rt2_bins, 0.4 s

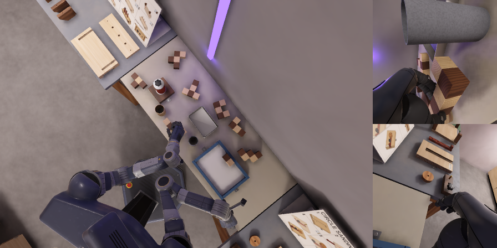R 279 -383 163, 16 4 -99, -49 -86 -12, 96, tips 15 -12 123, 21 106 124, 4 106 125, -13 107 122, -28 104 102. L 470 110 66, 13 70 -70, -96 27 9, 28, tips 15 -25 124, 23 -68 125, 6 -68 125, -10 -42 56, -22 -41 51. Base. Camera 424 -21 1457, 8 5 -100, 57 -82 0

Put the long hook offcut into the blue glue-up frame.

0 128 128 128 128 128 128 0 128 128 128 128 128 128 128 128 128 128 128 128 128 128 128 131 125 175 127 127 123 220 128 128 128 128 128 128 128 128 128 128 128 128 128 128 128 128 128 128
